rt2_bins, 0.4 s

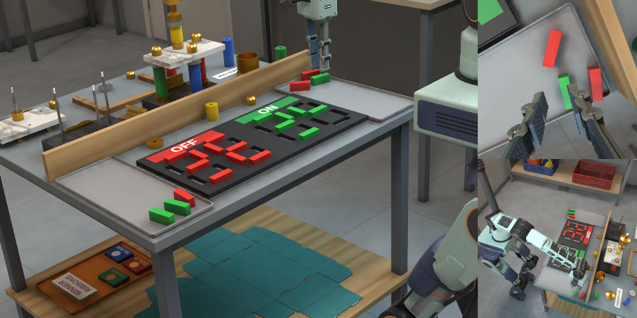R 615 -152 71, 0 0 -100, 97 -23 0, 30. Base. Camera -705 1305 750, 68 -59 -43, -68 -72 -8

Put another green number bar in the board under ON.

0 134 120 121 128 128 126 199 128 128 128
